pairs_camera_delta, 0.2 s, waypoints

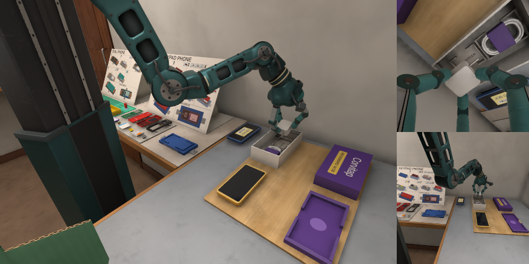R 280 -27 699, 22 76 61, -90 -8 43, 42, tips 0 -29 152, 26 15 153, -25 15 152. Base. Camera 1276, -7 -87 -48

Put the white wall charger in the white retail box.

position x=+1 y=+11 z=+6 rotation rx=+0.0 ry=+0.1 rz=+0.1 grip=-15 thumb thumb_x=+0 thumb_y=+6 thumb_z=-2 index index_x=-8 index_y=-5 index_z=-3 middle middle_x=+8 middle_y=-5 middle_z=-3 | base forward=+0 left=+0 turn_left=+0.0
